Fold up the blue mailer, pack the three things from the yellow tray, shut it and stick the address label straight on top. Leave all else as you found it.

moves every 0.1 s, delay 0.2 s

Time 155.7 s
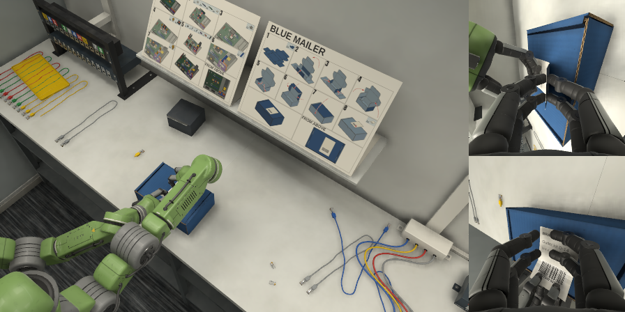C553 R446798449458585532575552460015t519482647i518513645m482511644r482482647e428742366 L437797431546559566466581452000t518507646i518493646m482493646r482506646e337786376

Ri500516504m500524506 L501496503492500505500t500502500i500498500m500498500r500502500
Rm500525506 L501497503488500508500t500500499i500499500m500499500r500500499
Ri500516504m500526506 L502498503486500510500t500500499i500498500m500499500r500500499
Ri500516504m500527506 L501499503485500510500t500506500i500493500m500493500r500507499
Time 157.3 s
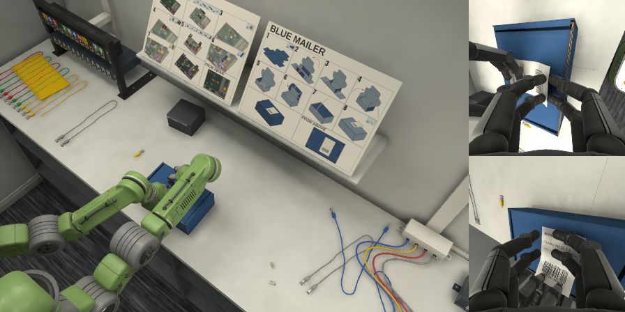C553 R446798449458585532575552459019t519482647i518517646m482515646r482482647e428742366 L436797430524591533448540425006t518512645i518490645m482490645r482508646e354770386

Rm500535504 L499498498i500500499m500500499r500505501
Ri500516503 Lt500499499i500502499m500502499r500499500
R501510496i500515503 L496503493504500498500t500502499i500499499m500499499r500499499
R502500495 L486504477510500494500
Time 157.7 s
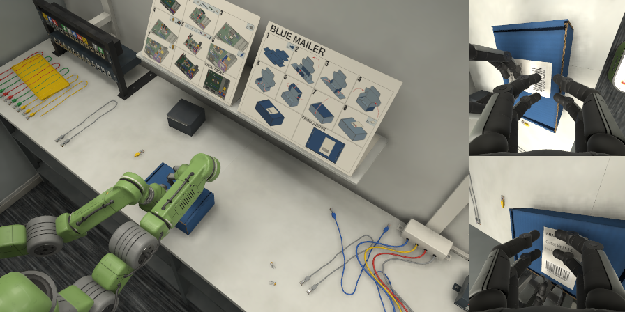C553 R445797449458585532575552460022t519482647i518520647m482518646r482482647e428742366 L435796428524591533448540425018t518517647i518483647m482483647r482520647e353770385

R500496496i500514503 L481506470515500489500t500502500
R494499499i500510502 L483508476520500486500
R490502502i500503501m500523502 L489518486525499483500i500499500
R489505504i500498500m500517502 L497530497531499479500
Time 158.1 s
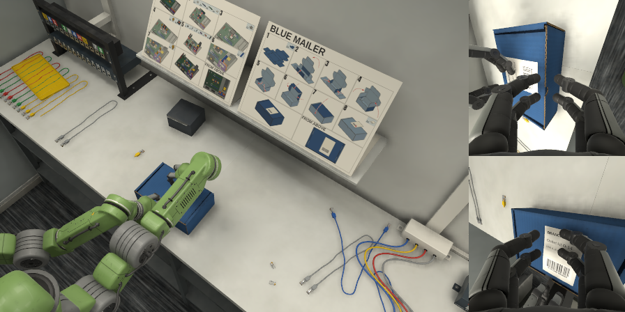C553 R445795449458585532575553459031t519482647i518529649m482527649r482482647e428740366 L430798421531584544452554431021t518519646i518482646m482482647r482518646e342778378

R490509504i500488498m500511502 L501533503531500479500
R492515503i500487497m500505501 L503526504524501484500
R492518499i500489497m500501501 L503517504514502490500
R489516492i500494498m500500502 L501509502506501496500
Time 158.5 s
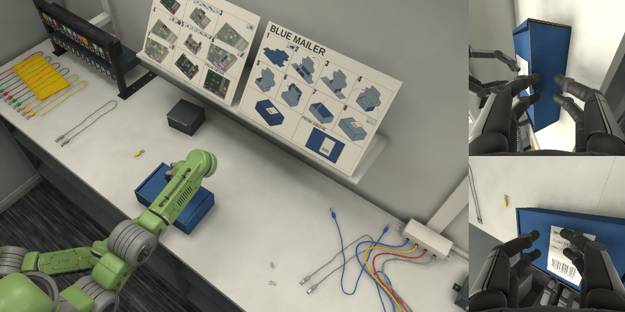C553 R443794450459586531576551459029t519482647i518527649m482535649r482482647e427740367 L429808419551544574475590464022t518519646i518481646m482481647r482519646e322791371

R484512484m500502503
R479509476m500506504 L499500500
R479507473m500509504
R483505477m500510503 L499499499
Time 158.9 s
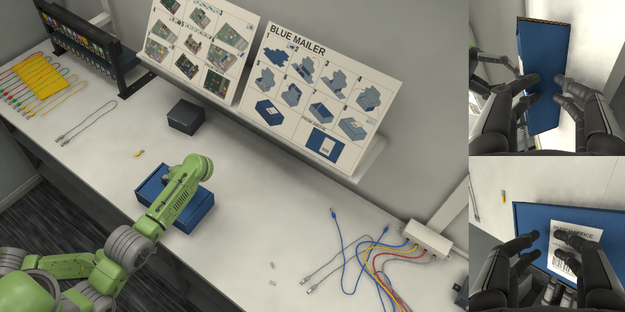C553 R439797447458585531575552459021t519482647i518519647m482519647r482482647e424742363 L430811420554535577480594472021t518519646i518481646m482481647r482519646e319793371

R492502485
R504495495
R516492503m500510502
R526494509
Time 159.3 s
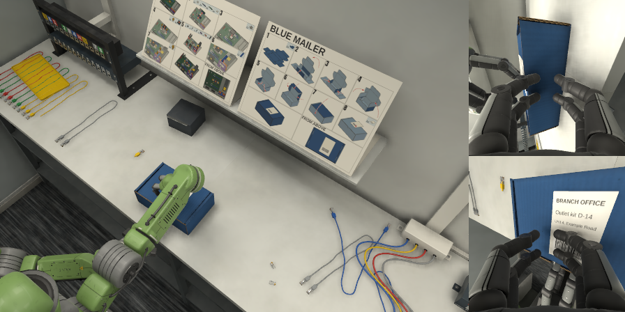C553 R434797439458585532575552460021t519482647i518519646m482519648r482482647e418745355 L429811420554534577480594472021t518519646i518481646m482481646r482519646e319793371

R529497511m500501500
R527498511m500495498
R519502509m500492497
R509508505m500492497
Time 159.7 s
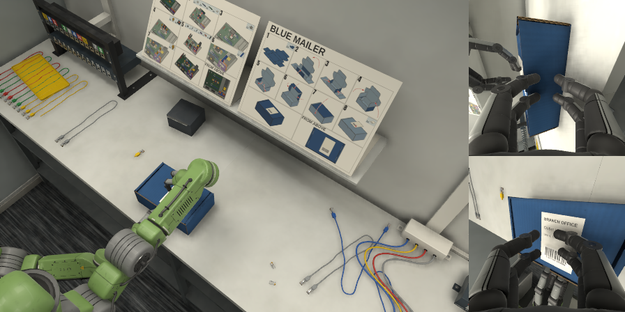C553 R445795443457585531575553459021t519482647i518519646m482527650r482482647e425742360 L430811420554535577480594472021t518519646i518481646m482481646r482519646e319793371

R501510499
R494506492m500498500
R487504484i500501501
R482503476
